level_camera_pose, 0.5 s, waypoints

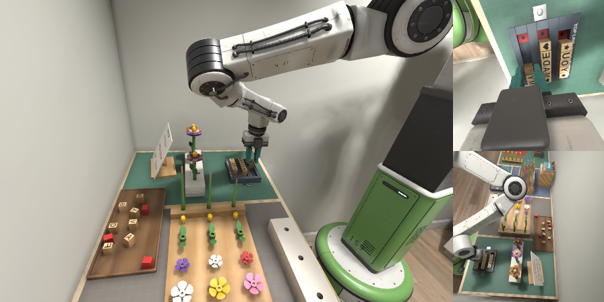R 142 449 731, 0 100 0, -99 0 -16, 24. Base. Camera 508, 4 49 87, 100 -8 0
R535612433500600500401500484024 B500500500

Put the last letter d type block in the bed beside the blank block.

R526593427500600500401500485024
